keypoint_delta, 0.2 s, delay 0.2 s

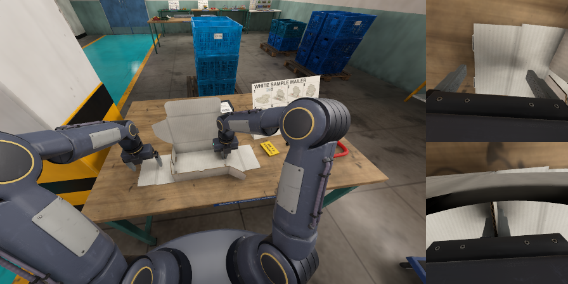R 57 577 440, 0 100 1, 98 0 18, 2. L -302 552 367, 5 100 1, 98 -5 18, 110. Base. Camera 592, 0 73 68, 100 0 0

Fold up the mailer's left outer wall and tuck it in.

R501514500504500499495500497 L502519501500501499500501499 B500500500
